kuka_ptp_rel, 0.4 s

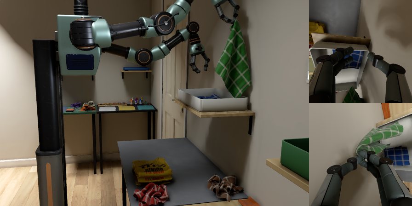R joints 94 -10 48 -15 -112 -161, 723 -181 1561, 50 -16 -85, -81 26 -52, 0, tips 0 -4 145, 12 4 146, -12 4 147. L joints 67 -9 59 1 -112 -165, 704 131 1323, 23 -11 -97, 97 13 21, 31, tips 0 25 145, 12 -23 146, -12 -24 147. Torso joints 935. Base. Camera 116 -1352 1413, 20 96 -18, 98 -21 1

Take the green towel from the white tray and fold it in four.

R: PTP_REL {A1 0.05, A2 0.04, A3 -0.35, A4 0.06, A5 0.28, A6 0.06}
L: PTP_REL {A1 0.06, A2 0.00, A3 -0.17, A4 0.01, A5 0.09, A6 0.01}
